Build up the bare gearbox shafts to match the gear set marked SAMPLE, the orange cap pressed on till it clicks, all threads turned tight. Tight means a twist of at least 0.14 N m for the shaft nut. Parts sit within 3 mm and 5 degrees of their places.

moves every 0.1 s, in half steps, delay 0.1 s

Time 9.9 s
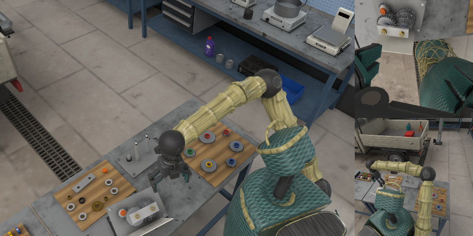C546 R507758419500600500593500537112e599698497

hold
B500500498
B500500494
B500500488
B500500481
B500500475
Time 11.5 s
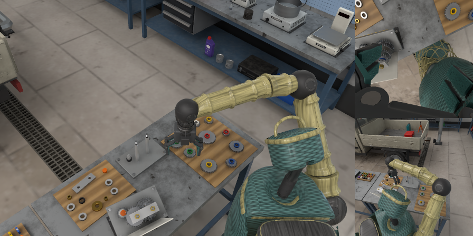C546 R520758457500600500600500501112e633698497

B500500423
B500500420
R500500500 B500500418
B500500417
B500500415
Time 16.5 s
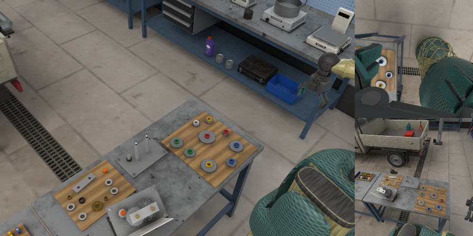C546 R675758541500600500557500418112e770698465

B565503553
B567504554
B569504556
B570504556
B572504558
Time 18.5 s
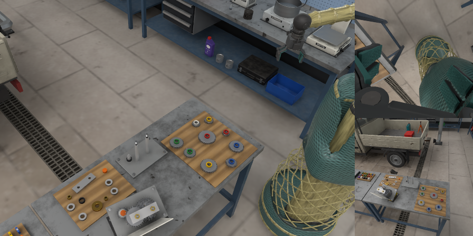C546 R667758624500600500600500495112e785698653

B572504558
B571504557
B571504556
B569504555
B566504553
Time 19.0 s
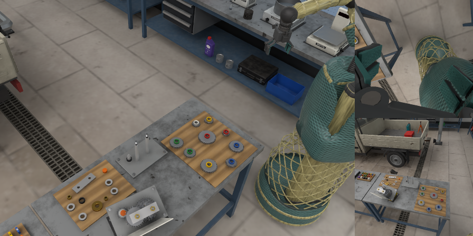C546 R655758640500600500599500515112e762698696

B565503551
B564503549
B561503548
B559503546
B557503544
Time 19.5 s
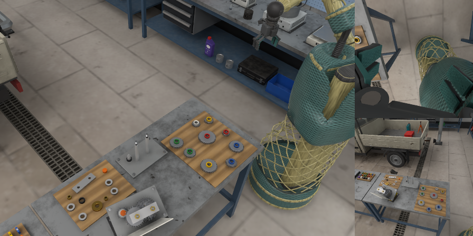C546 R639758654500600500593500536112e734698728

B554502542
B552502540
B549502539
B546502536
B544501533
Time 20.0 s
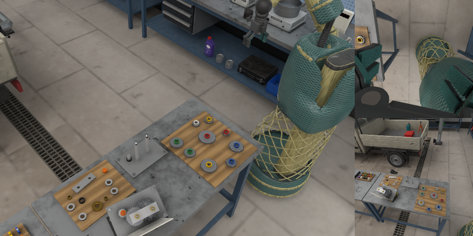C546 R627758660500600500587500550112e707698751

B540501530
B537501529
B534501527
B532501524
B528501521
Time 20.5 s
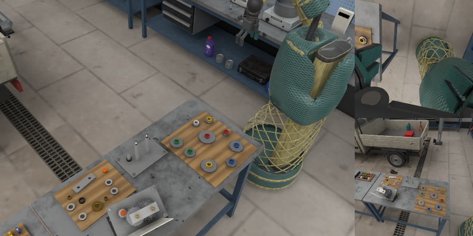C546 R615758665500600500579500561112e684698764

B525500518
R502500499 B522500516
B518500515
B515500513
B511500510
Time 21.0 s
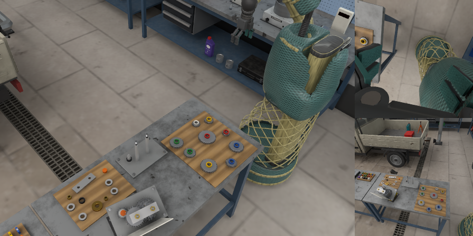C546 R608758668500600500575500566112e670698772

R502498499 B508500507
B505500505
hold
B502500504
B505500505
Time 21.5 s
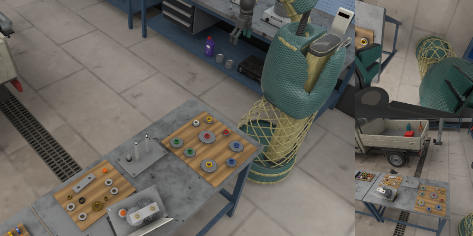C546 R607758668500600500574500567112e666698774

B509500506
B512500508
B515500509
B519500511
B523500513
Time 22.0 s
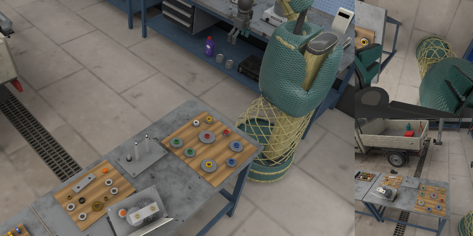C546 R604758669500600500572500569112e660698776

B526500515
B529500517
B532501519
B535501521
B538501521
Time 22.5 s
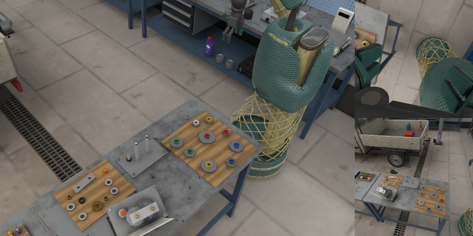C546 R596758672500600500568500574112e644698783

B542501524
R500500500 B545501527
B547501529
B549501530
B552502532
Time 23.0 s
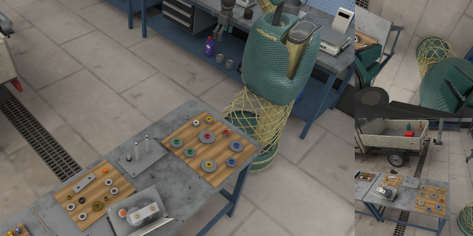C546 R580758678500600500560500580112e620698792

B555502534
B557502534
B559502535
B561502537
B563502538
